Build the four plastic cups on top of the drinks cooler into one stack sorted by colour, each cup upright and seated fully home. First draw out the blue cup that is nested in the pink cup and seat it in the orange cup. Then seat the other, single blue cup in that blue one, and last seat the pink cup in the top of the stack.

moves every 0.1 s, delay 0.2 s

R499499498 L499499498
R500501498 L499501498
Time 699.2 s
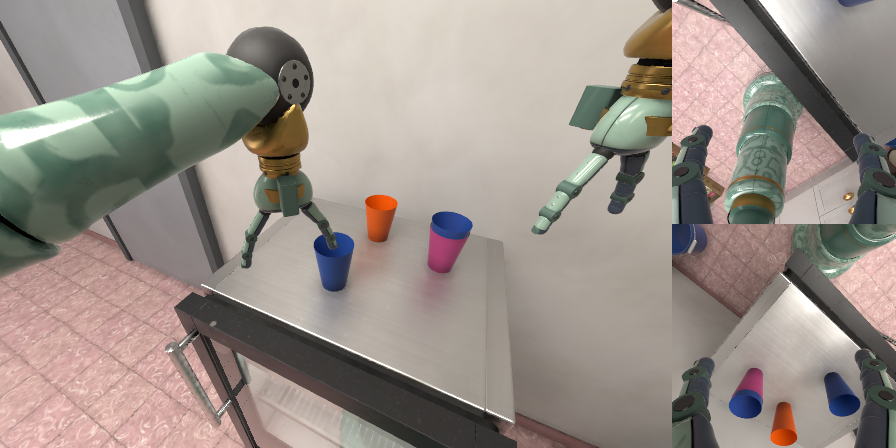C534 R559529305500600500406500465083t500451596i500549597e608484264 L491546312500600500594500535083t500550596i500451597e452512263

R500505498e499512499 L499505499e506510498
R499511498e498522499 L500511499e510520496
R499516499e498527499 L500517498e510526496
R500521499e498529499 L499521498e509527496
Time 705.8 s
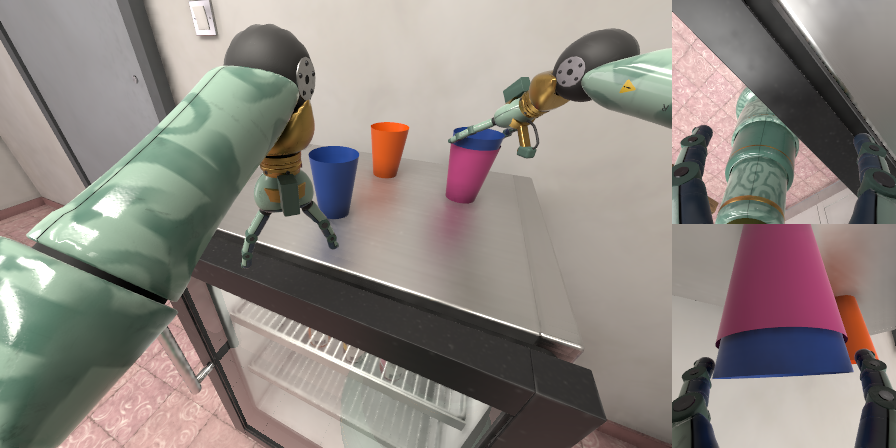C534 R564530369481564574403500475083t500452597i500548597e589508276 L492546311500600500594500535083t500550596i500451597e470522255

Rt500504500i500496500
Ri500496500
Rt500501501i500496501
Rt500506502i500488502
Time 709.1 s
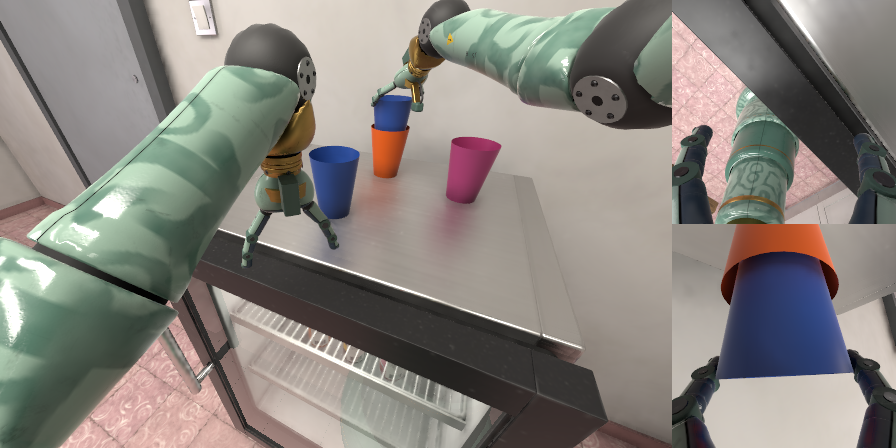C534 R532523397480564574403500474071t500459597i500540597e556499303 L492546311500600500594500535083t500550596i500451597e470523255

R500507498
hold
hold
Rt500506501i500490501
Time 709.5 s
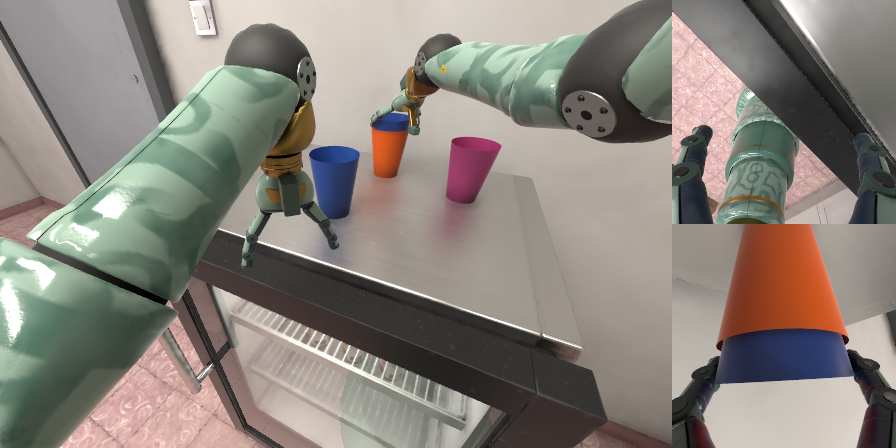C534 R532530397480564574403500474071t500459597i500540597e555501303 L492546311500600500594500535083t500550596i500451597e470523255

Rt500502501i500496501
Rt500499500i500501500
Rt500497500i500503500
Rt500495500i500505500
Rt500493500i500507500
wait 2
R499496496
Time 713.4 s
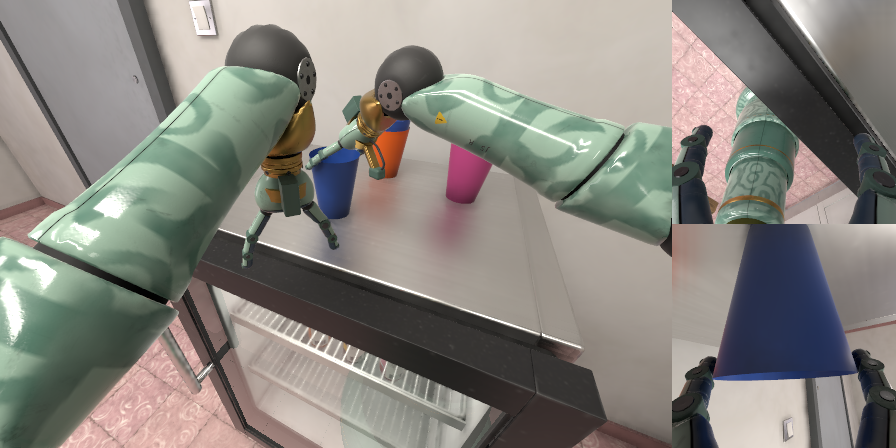C534 R504535355457567560419500442079t500455597i500545597e566517285 L492546311500600500594500535083t500550596i500451597e470522255

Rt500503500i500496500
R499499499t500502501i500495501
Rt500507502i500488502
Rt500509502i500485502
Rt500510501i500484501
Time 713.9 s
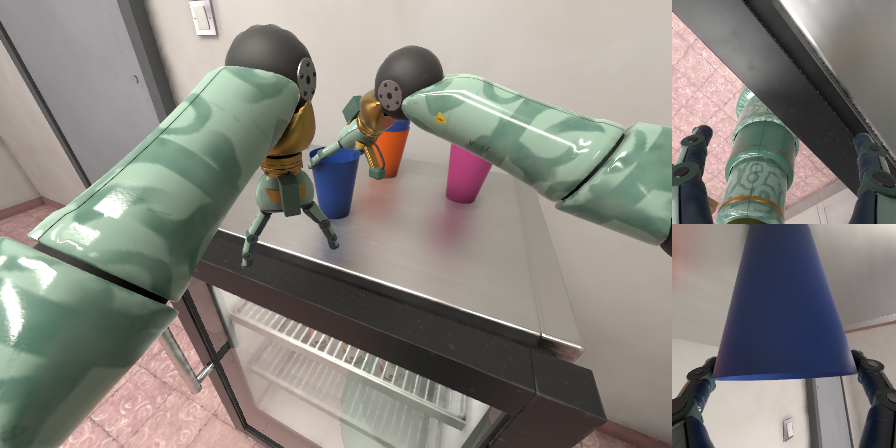C534 R504535355457567560419500442075t500457597i500542597e566517285 L492546311500600500594500535083t500550596i500451597e470522255

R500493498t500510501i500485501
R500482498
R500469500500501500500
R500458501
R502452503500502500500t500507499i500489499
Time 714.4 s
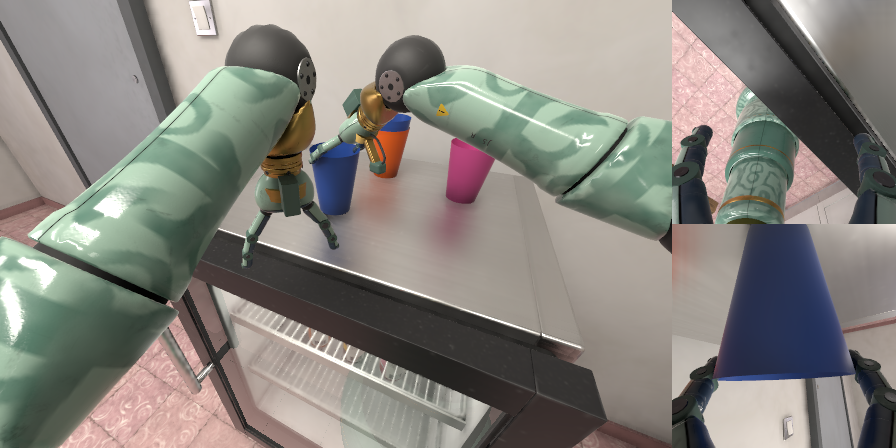C534 R504531355457567560419500442072t500458597i500541597e567517286 L492546311500600500594500535083t500550596i500451597e470522255

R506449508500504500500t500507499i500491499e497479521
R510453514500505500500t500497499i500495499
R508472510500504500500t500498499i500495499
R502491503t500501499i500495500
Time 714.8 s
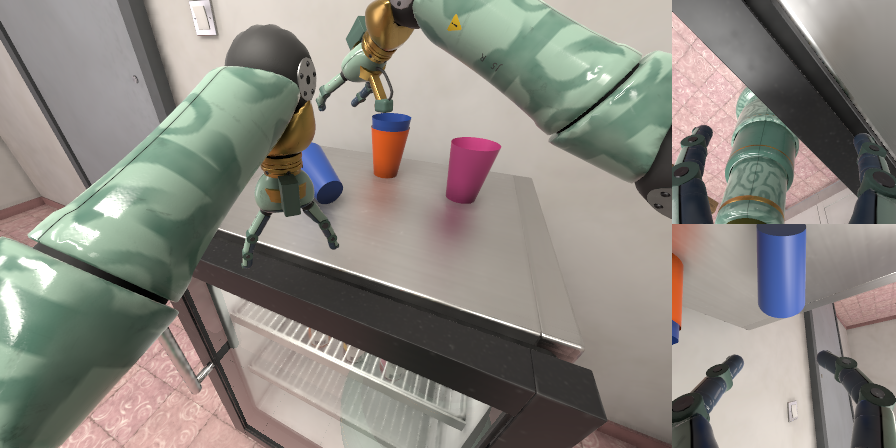C534 R505512357459567562417500445043t500470597i500524597e566510293 L492546311500600500594500535083t500550596i500451597e470522255

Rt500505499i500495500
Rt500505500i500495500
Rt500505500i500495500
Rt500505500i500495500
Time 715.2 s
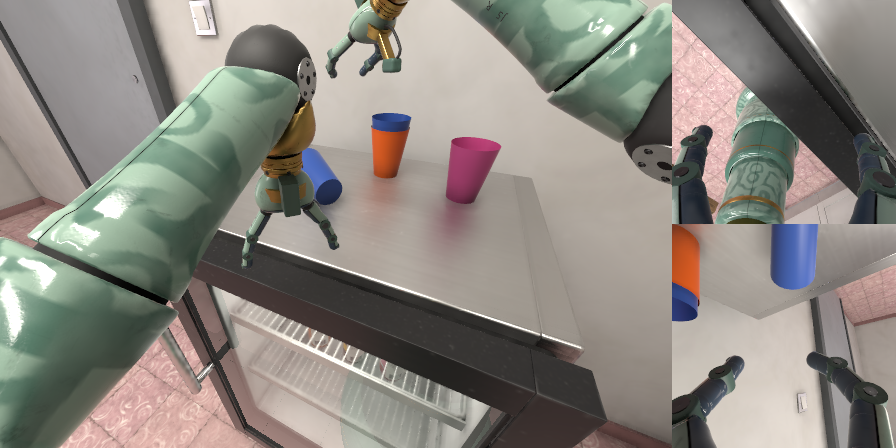C534 R507505361461567563415500448037t500471596i500518597e565506296 L492546311500600500594500535083t500550596i500451597e470523255

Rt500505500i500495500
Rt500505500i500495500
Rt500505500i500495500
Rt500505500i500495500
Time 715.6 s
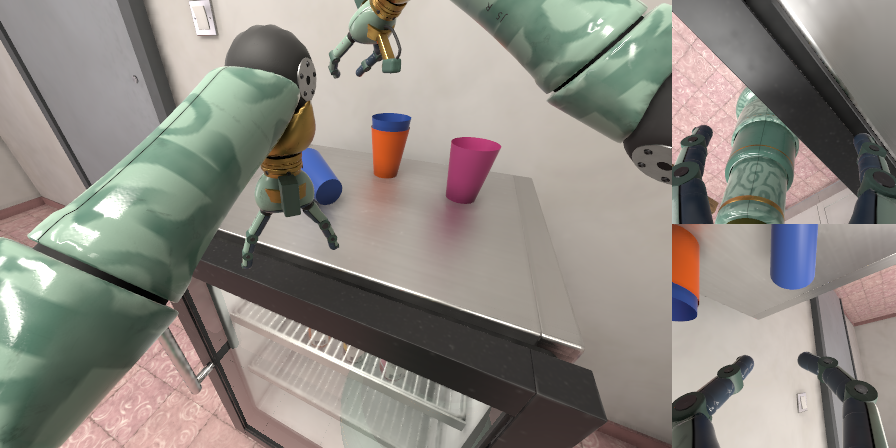C534 R507505361461567563415500448026t500477596i500513597e565506296 L492546311500600500594500535083t500550596i500451597e470523255

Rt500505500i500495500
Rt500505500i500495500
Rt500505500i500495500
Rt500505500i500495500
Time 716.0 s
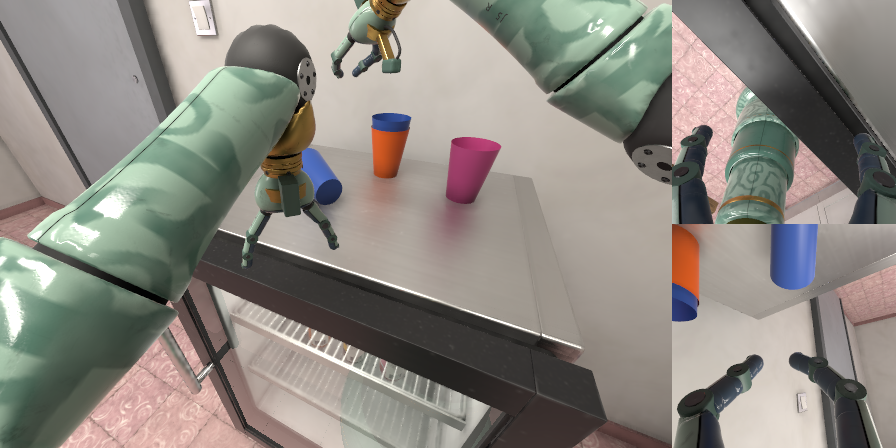C534 R507505361461567563415500448014t500483596i500507597e565506296 L492546311500600500594500535083t500550596i500451597e470523255

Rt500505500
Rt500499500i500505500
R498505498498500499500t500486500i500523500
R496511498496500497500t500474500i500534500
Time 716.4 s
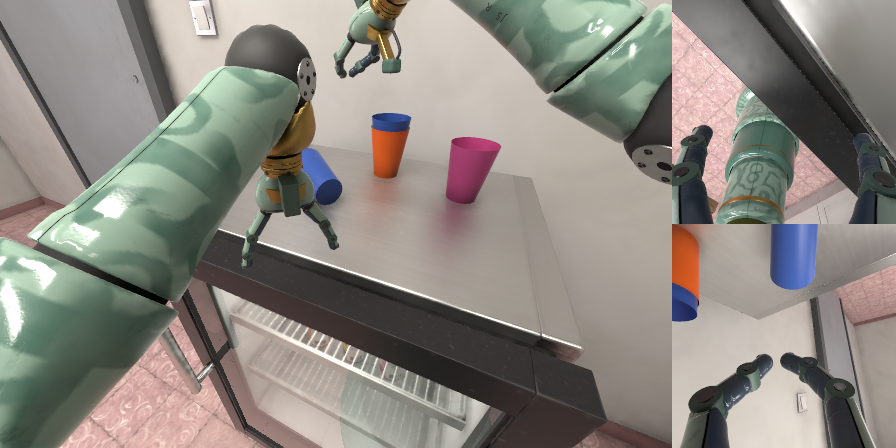C534 R507505361461567563415500448003t500489596i500502597e565506296 L492546311500600500594500535083t500550596i500451597e470523255

R494515498494500496500t500472500i500536499
R494515498493501496500t500480500i500525499
R494515498492501496500t500489499
R495516497491500495500
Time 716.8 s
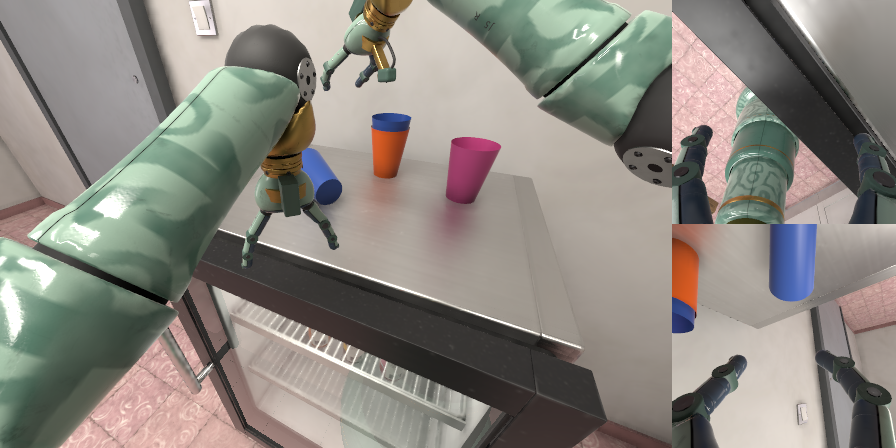C534 R506510360464572559415500448053t500466597i500530598e563507297 L492546311500600500594500535083t500550596i500451597e470523255

R495515498491500494500
R494515499491501494500
R494516499491501494500
R495515500491500495500
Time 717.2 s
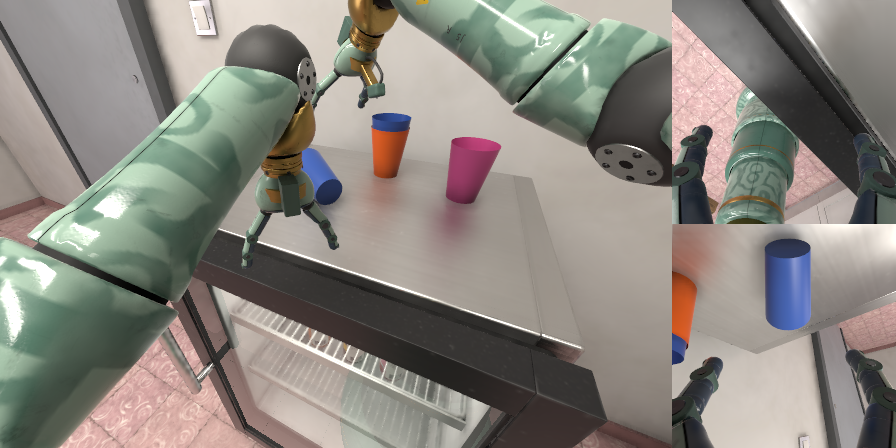C534 R504517360470581550414500448077t500456596i500543597e559506298 L492546311500600500594500535083t500550596i500451597e470523255

R496515501492500496500
R495515501493501496500
R495516501494501496500
R495515502496500497500
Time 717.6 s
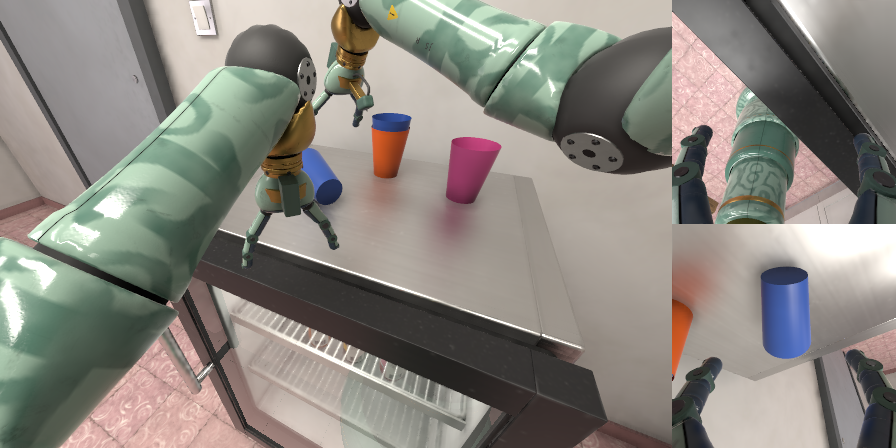C534 R502524360477589538414500449077t500456596i500543597e553505300 L492546311500600500594500535083t500550596i500451597e471523255

R496515503
R497513503
R498508501500500500500
hold
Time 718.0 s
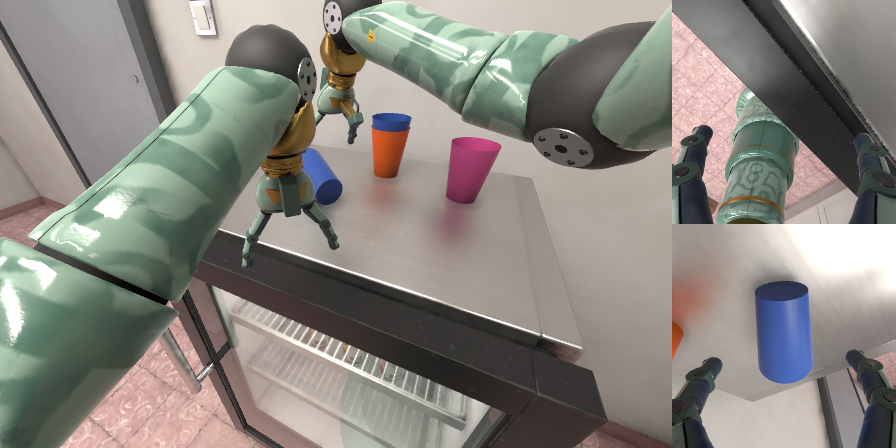C534 R500531362481593533414500449077t500456596i500543597e549505301 L492546311500600500594500535083t500550596i500451597e471523255

hold
hold
R498510503
R496522507500501500500
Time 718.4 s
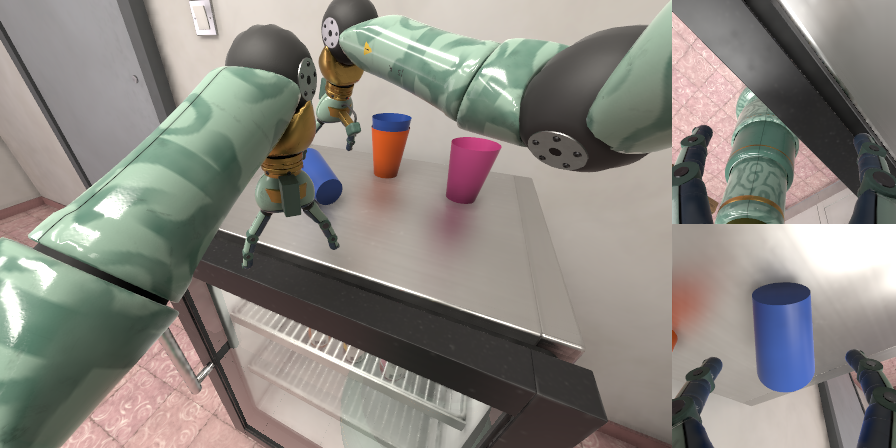C534 R500534363481593533414500449077t500456596i500543597e548505301 L492546311500600500594500535083t500550596i500451597e471523255

R494529509
R493531509
R495525507
R497517505
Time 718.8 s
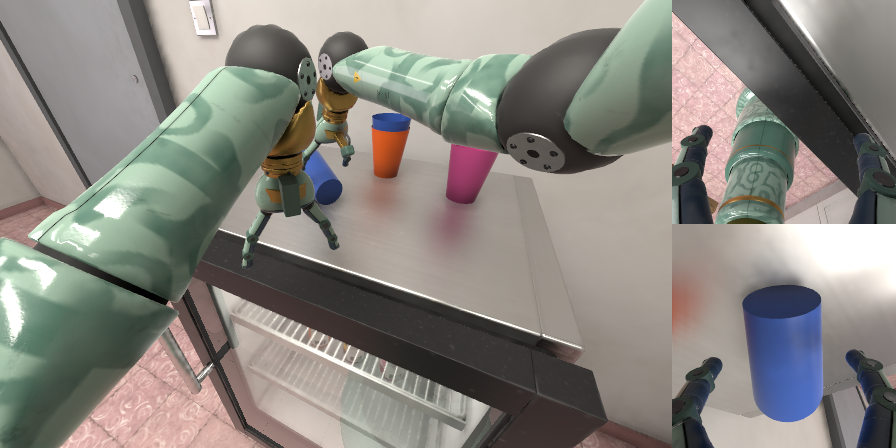C534 R498544366481593532413500450077t500456596i500543597e544506301 L492546311500600500594500535083t500550596i500451597e471523255

R498509502
hold
R500498498500501500500
hold
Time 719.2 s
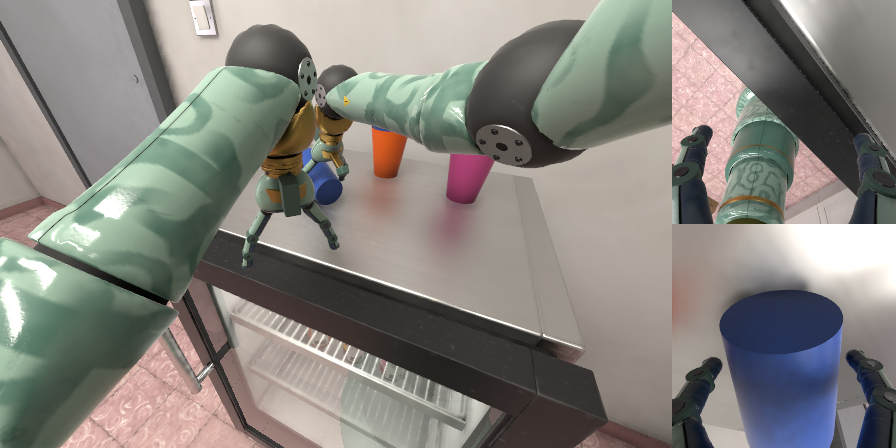C534 R497551369481593532413500450077t500456596i500543597e538505301 L492546311500600500594500535083t500550596i500451597e471523255

hold
Rt500505501i500496500
Rt500507500
Rt500506500i500496500
Ri500496500
Rt500501500i500496500
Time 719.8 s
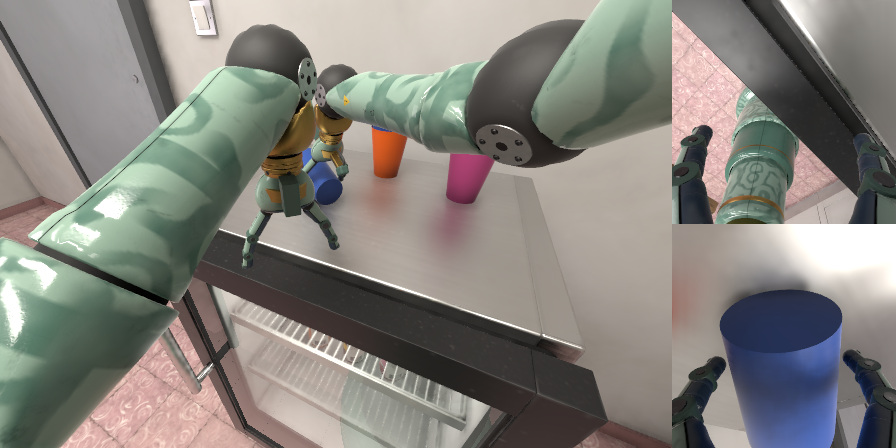C534 R497551369481593532413500451070t500459597i500541597e538505301 L492546311500600500594500535083t500550596i500451597e471523255

Rt500501500i500496500
Rt500502500i500496500
Rt500503500i500496500
Rt500503500i500496500
Rt500499500i500499500
